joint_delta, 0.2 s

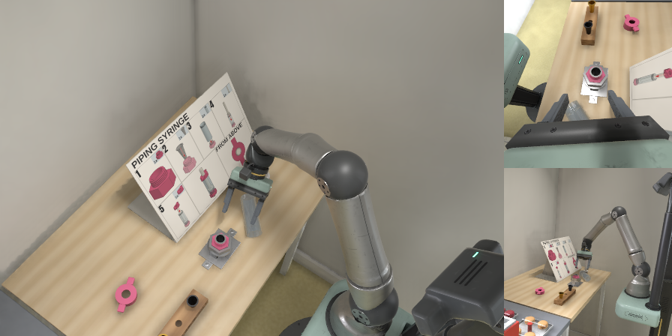R joints 8 26 -17 111 40 76 32, 452 -38 104, -12 63 -77, 98 19 0, 74. Torso joints 428. Camera 147 532 1300, 25 -50 -83, -83 -56 8

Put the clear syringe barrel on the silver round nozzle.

R488536485439416527423500
